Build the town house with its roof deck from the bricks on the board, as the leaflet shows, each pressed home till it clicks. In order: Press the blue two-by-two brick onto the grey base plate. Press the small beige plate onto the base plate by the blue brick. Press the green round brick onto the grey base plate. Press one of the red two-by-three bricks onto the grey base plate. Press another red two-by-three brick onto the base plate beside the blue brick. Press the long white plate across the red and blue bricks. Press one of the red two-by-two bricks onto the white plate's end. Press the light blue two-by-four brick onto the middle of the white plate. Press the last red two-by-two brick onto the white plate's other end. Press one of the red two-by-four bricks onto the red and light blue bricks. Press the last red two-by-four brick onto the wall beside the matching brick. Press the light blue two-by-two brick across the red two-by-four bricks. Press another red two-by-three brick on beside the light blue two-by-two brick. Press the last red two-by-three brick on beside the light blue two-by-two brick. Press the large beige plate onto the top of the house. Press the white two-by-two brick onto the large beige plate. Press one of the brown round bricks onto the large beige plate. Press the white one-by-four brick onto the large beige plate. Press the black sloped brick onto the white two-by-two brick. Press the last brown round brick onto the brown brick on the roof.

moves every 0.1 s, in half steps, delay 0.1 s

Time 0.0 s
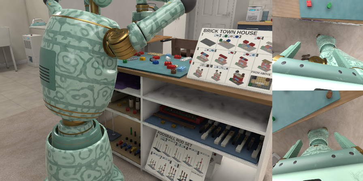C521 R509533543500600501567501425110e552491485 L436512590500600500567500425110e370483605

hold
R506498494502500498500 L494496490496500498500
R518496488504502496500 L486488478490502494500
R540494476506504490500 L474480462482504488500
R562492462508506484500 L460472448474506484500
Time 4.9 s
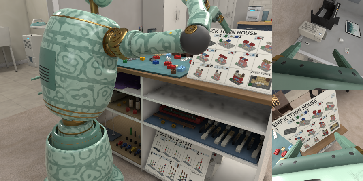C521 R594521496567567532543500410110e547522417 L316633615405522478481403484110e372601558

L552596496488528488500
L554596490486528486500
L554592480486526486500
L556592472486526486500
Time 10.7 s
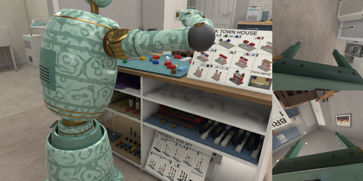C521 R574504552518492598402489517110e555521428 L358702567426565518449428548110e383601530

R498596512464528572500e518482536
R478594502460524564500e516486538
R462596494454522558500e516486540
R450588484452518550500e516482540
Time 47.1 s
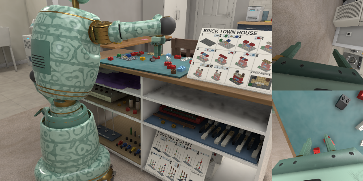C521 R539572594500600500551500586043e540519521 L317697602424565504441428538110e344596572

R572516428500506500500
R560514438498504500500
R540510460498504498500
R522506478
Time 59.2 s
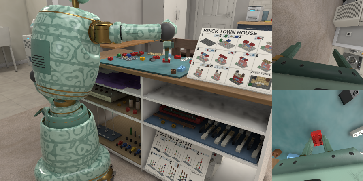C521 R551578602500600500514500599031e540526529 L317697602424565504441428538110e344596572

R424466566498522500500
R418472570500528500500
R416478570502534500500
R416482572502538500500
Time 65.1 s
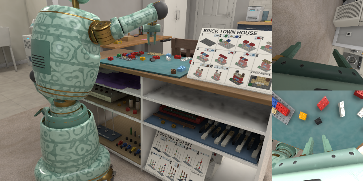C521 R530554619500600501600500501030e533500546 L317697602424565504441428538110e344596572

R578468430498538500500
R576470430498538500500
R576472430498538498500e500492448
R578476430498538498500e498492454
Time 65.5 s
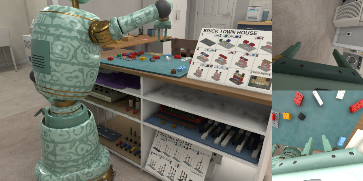C521 R546547605499600501596501474030e535498533 L317697602424565504441428538110e344596572

R576478430500538500500
R578480430500538500500
R578482430498538498500e502512470
R574484432498538498500e504512480
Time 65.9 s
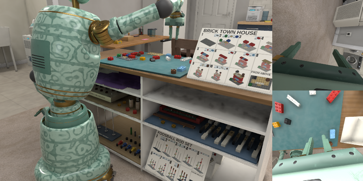C521 R563543590499600501585501448030e535498524 L317697602424565504441428538110e344596572

R570488436498538500500
R552492452498534498500
R532494472500528498500
R516496486500516498500
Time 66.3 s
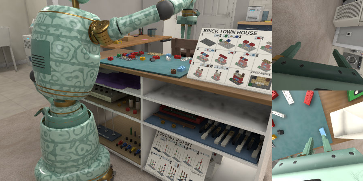C521 R578540578499600500568501427030e535500521 L317697602424564504441428538110e344596572

hold
hold
hold
R498498500
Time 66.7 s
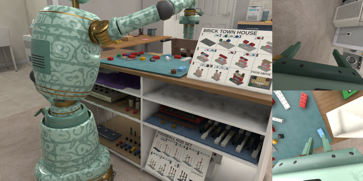C521 R580540576500600500563500422030e535500520 L317697602424565504441428538110e344596572

B503499503
B508498508
B513497514
B518495518
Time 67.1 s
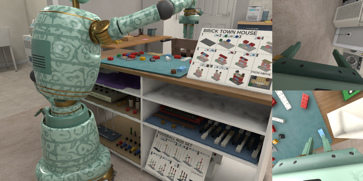C521 R580539577500600500564500423030e537500523 L318697602424565504441428537110e345596573

B522493522
B525493526
B527493528
R498498502500502500500 B528492529
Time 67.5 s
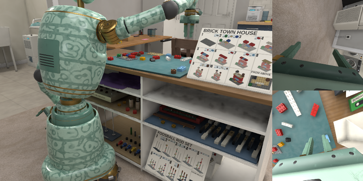C521 R585540596500600500569500427030e545500537 L321697603424564499439428533110e350596575

B527492529
R500498498500500500500 B526493527
B523494524
B520494520
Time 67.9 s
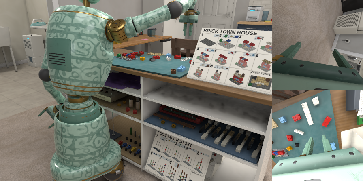C521 R589540619500600500574500433030e553500557 L326697604424564492436428528110e356596578

B515495515
B510497510
hold
hold
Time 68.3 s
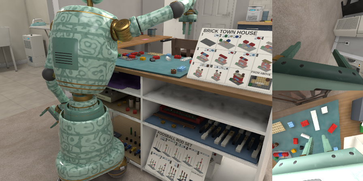C521 R590540632500600500577500436030e558499569 L328697604424564489435428525110e360596581

hold
hold
hold
hold
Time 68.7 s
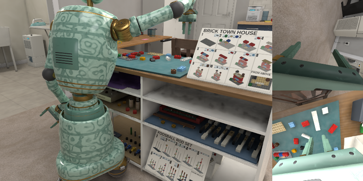C521 R590540633500600500577500437030e558500569 L328697605424565489435428525110e360596581

hold
R500512500
R500528500e508526492
R500554500
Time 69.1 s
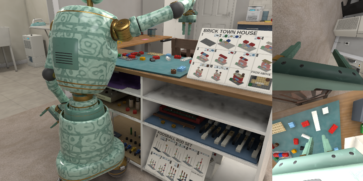C521 R590541633500600500577500437030e558500569 L328697605424565489435428525110e360596581

R500576500
R498592500
R498598500
R498594500
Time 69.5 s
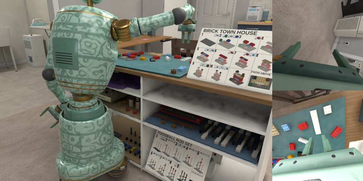C521 R590556633500600500577500437030e561508567 L328697604424565489435428525110e360596581

R498586498
R498562498
R500540500
R500516500
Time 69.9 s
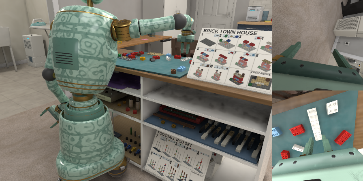C521 R590575633500600500577500437030e562516566 L328697604424565489435428525110e360596581

hold
hold
hold
R496526498
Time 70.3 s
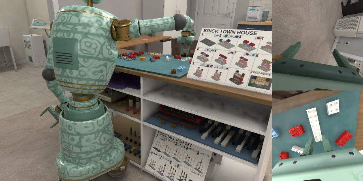C521 R590576633500600500577500437030e563516566 L328697604424565489435428525110e360596581

R492550494
R494548494
R498526498
R498512500
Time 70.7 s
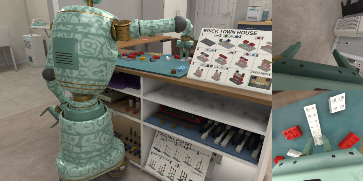C521 R589584633500600500577500437030e563519565 L328697605424565489435428525110e360596581

hold
hold
R500502498500500500471
hold
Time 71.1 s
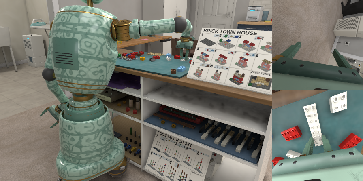C521 R589585633500600500577500436029e563520565 L328697604424565489435428525110e360596581

hold
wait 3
R500490498
R498474500e498484498
R490454502500498500500
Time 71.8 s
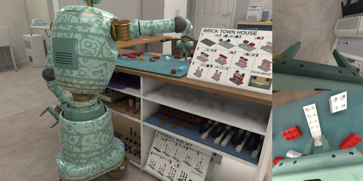C521 R589585633500600500577500436025e563520565 L328697605424565489435428525110e360596581

R476444506500492500500
R452452510500480500500
R430464514498468502500
R412474518498462502500
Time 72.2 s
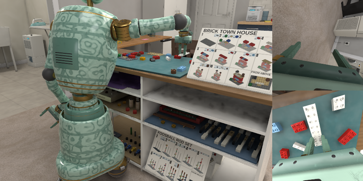C521 R584575634501600501581500442025e563515564 L328697605424565489435428525110e360596581

R404478522500462502500
R400482522500462502500
R400482522500462502500e496480518
R398484522500462502500
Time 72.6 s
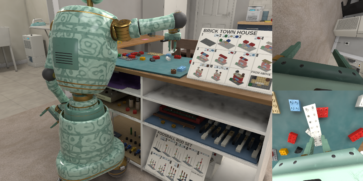C521 R565570637500600500594500466025e562513565 L328697605424565489435428525110e360596581

R398488522500464502500
R400492520500464502500
R398494522500462502500
R400498522500462502500
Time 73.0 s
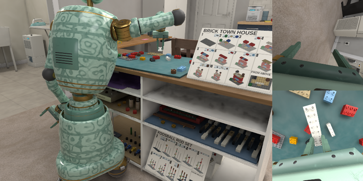C521 R543567642500600500600500493025e561509571 L328697605424565489435428525110e360596581

R398500522500462500500
R400504520500464500500
R400506520500464502500
R400510522500462502500
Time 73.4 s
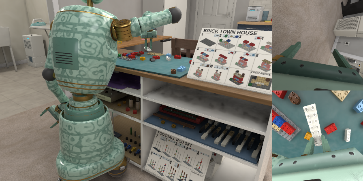C521 R522568646501600500598499520025e557507583 L328697605424565489435428525110e360596581

R402512522500462502500
R404514520500462502500
R414514518502464502500
R434510514502468502500
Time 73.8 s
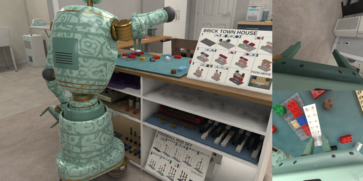C521 R501570650500600499589500546025e551506598 L328697605424565489435428525110e360596581

R460506510500474502500
R482504504500484500500
hold
hold
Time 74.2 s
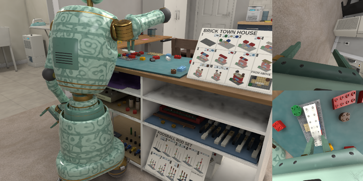C521 R491572652500600500578500562025e546508605 L328697605424565489435428525110e360596581

hold
hold
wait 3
R504516500
R504532502502500500500
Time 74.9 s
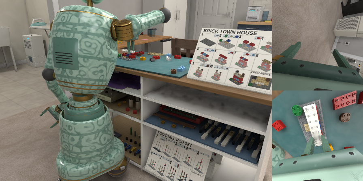C521 R491572652500600500578500563025e546508605 L328697605424565489435428525110e360596581

R504530502
R500518500
R498508496
hold
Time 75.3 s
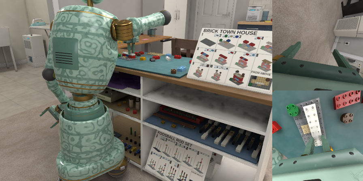C521 R492578652500600501578500563025e547512606 L328697605424565489435428525110e360596581

R498502500
R498502504
R502502502
R506506500
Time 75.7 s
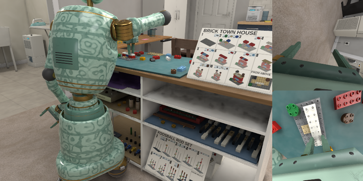C521 R491578652500600501578499563025e547512606 L328697604424565489435428525110e360596581

R504518498
R502530498
R500532498
R500526498
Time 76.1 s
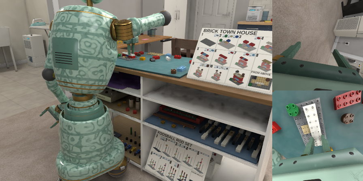C521 R492578652500600502578499563025e547513606 L328697604425565489435428525110e360596581

R500516498
R500506498
R500504498
hold
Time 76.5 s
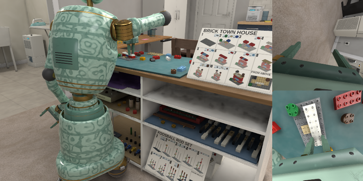C521 R492578652500600502578499563025e547512606 L328697604424565489435428525110e360596581

hold
R500504498498500500510
R500504498498500500509
hold
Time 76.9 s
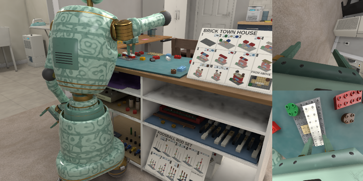C521 R492579652500600501578499563035e547512606 L328697604424565489435428525110e360596581

hold
R500492500
R500484500
R492480510
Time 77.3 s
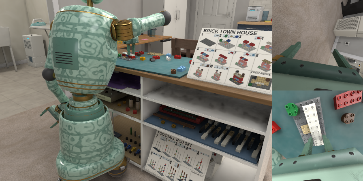C521 R492578652500600501578499563034e547512606 L328697605424565489435428525110e360596581

R482484524
R472492538500500500480
R462498550
R464502546
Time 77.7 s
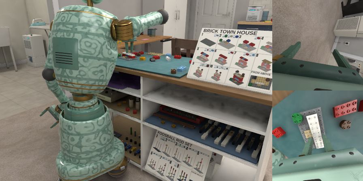C521 R487575658500600501578500563019e543510610 L328697605424565489435428525110e360596581

R476508530
R490514514
R498520504
R500522500
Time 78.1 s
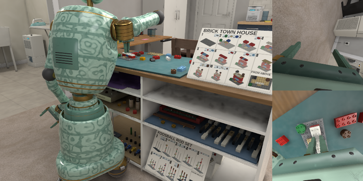C521 R483577664500600500578500563014e537512616 L328697605424565489435428525110e360596581

R500530500
R500532500
R500530500
R500522500
R500510500
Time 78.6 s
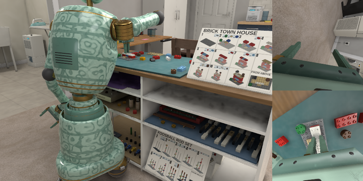C521 R483578664500600501578499563014e537512616 L328697604425565489435428525110e360596581

R500504500
hold
R500504500500498500500
hold
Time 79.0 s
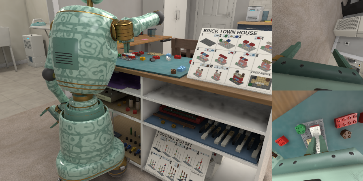C521 R483577664500600501578500563014e537512617 L328697604424565489435428525110e360596581

R500504500500500500500
R502496502
R504484506
R516474516
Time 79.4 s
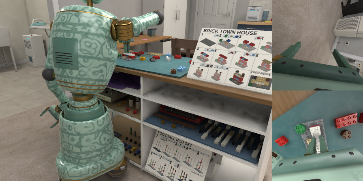C521 R483577664500600500578500563014e537512617 L328697604424565489435428525110e360596581

R530470530500502500500
R548476550500504500500
R562484564500506500500
R572494572500506500530
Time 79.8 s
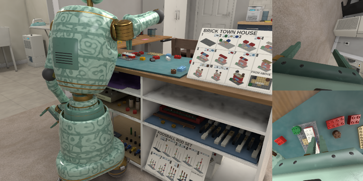C521 R489572670500600500579500562014e537510616 L328697605424565489435428525110e360596581

R574504576500508500500
R572514576502508498500
R566522570502508498500
R556522556
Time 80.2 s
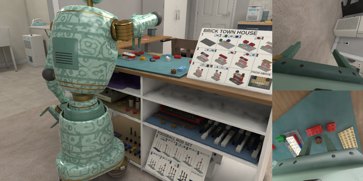C521 R504572686499600500582501557044e533514620 L328697605424565489435428525110e360596581

R540518538502504498500
R520510520
hold
R502500502
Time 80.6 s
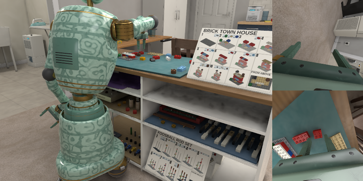C521 R512576695500600500584500555044e528519625 L328697605424565489435428525110e360596581

R500500500500500500500
R500500500
hold
hold
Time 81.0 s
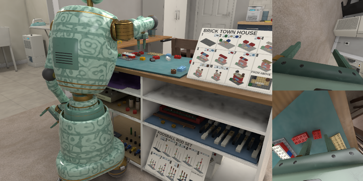C521 R512576696500600500584500555044e528519625 L328697605424565489435428525110e360596581

R498514498500500500494
R496528496
R498538498500502500500
R500534498
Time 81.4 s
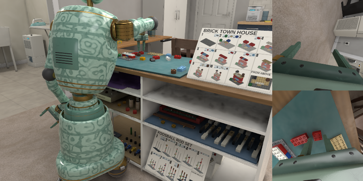C521 R512580695500600500584500555038e528521625 L328697605424565489435428525110e360596581

R500522498
R500508500
R500502500
hold
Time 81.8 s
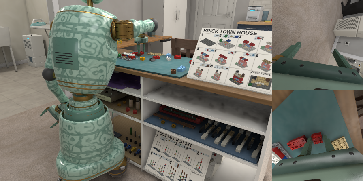C521 R512584695500600500584500554038e528524625 L328697605424565489435428525110e360596581

R498500498500500500463
hold
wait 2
R500496500
R500484500
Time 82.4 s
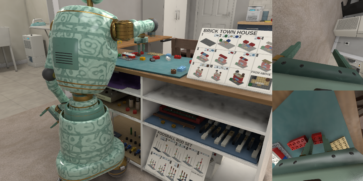C521 R512584695500600500584500554031e528524625 L328697605424565489435428525110e360596581

R496470496
R484456486500498500500e508466492
R470450474e514458484
R448456456500496500500e518458482
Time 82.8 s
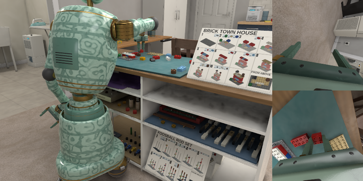C521 R511579694500600500584500555031e529520624 L328697605424565489435428525110e360596581

R428468442500494500500
R416476432498492500500
R412482430498492502500
R414490430498492502500
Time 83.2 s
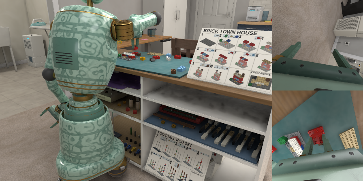C521 R499572685501600501582499557031e533512620 L328697605424565489435428525110e360596581

R422498436498494502500
R438504450498494500500
R460504468
R480502484
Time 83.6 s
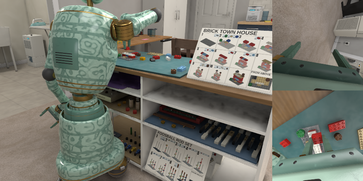C521 R482571670500600501579499562031e533508619 L328697605424565489435428525110e360596581

hold
hold
hold
R498512498
